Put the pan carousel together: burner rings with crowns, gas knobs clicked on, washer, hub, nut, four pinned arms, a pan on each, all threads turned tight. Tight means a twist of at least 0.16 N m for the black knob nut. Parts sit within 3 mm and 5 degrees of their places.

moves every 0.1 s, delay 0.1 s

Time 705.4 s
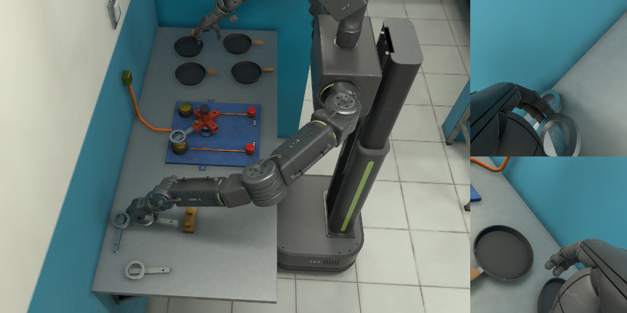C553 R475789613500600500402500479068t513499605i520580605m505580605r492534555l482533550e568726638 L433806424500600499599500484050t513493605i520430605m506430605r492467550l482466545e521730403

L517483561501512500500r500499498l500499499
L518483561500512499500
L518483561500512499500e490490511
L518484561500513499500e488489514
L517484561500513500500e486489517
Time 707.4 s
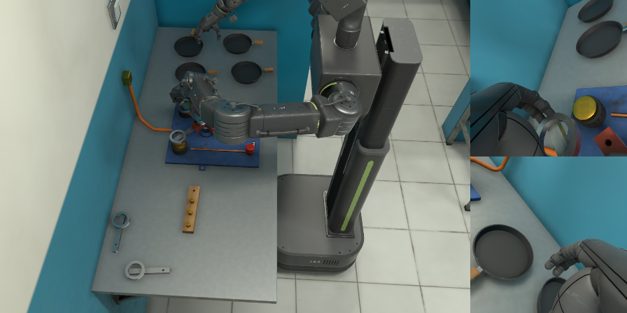C553 R475789614500600500402500479068t513499605i520580605m505580605r492534555l482533550e568726638 L458787522501600499567498426050t512493605i520430605m506430605r492465547l482465542e502717440

hold
hold
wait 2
L501499497
hold
hold
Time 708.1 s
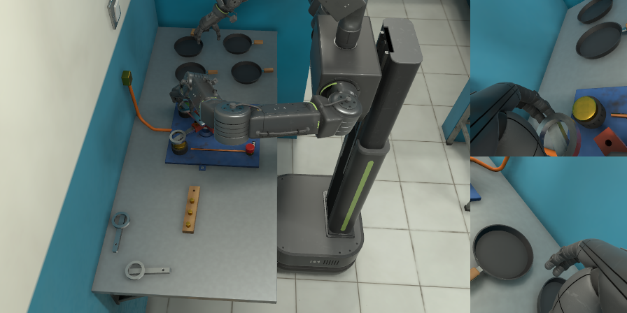C553 R475789614500600500402500479068t513499605i520580605m505580605r492534555l482533550e568726638 L458787522501600499567499426050t512493605i520430605m506430605r492465547l482465542e502717440

L502498499
Lt503472495m499516497r499499500
hold
L499499500
L489500506
L477502514499499500500
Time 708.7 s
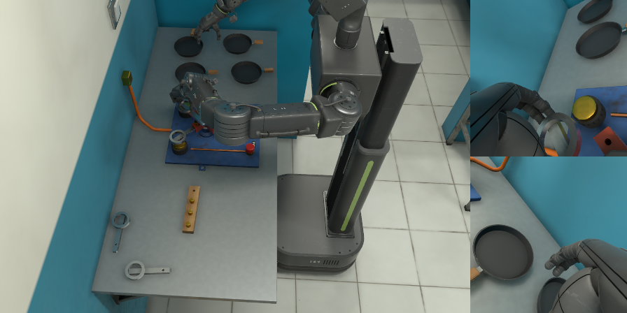C553 R475789614500600500402500479068t513499605i520580605m505580605r492534555l482533550e568726638 L458787522501600499567499426050t514493605i520430605m505430605r491464547l482465542e502717440

L469505527
L468508537t500472495m500515497
L475510546
L486511551
L498510550501499501500
